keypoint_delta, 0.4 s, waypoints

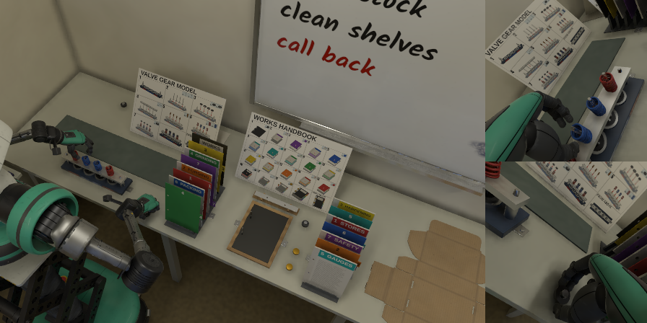R -340 1561 897, 0 100 0, 43 0 90, 25, tips 15 25 125, 24 66 126, 6 65 126, -10 41 66, -21 39 60. L -610 1456 1105, 2 100 0, -82 2 -57, 30, tips 15 -24 125, 24 -69 125, 6 -69 125, -10 -42 56, -22 -42 51. Base. Camera 1576, 2 80 60, 100 -3 0

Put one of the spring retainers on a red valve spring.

R500502500508499516493499485t500510499i499495499m500495499r500500499l500500499 L477479547489500494505500506t500505500i500495500m500495500r500502509l501502505 B500500500
